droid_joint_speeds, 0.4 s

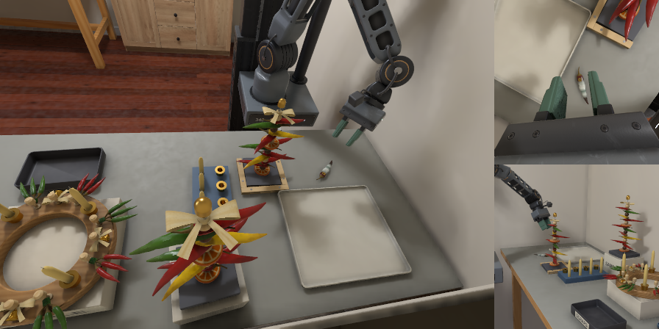R joints -29 10 115 -39 56 -76, 458 113 982, 33 -41 -85, -79 -61 -1, 33. Torso joints 440. Base. Camera 854 -263 1392, -59 18 -78, 13 98 13

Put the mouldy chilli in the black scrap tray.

[-0.18, 0.60, 0.19, -0.96, -0.24, 1.12, 0.65, 0.000, 0.000, 0.000, 0.000]
